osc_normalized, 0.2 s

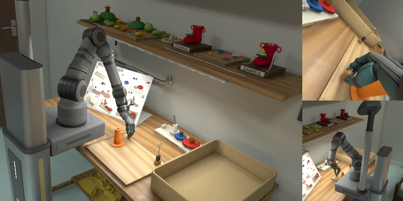R 321 -113 46, 1 0 -100, -26 -96 0, 11, tips 13 28 104, 20 52 106, 5 51 105. Base. Camera -587 -1003 811, 70 59 -41, 67 -73 10

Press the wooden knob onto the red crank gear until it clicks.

[0.068, -0.100, 0.109, 0.034, -0.004, 0.129, 1.00, 0.000, 0.000, 0.000, 0.000, 0.000, 0.000, 0.000, 0.000, 0.000, 0.000, 0.000, 0.000]
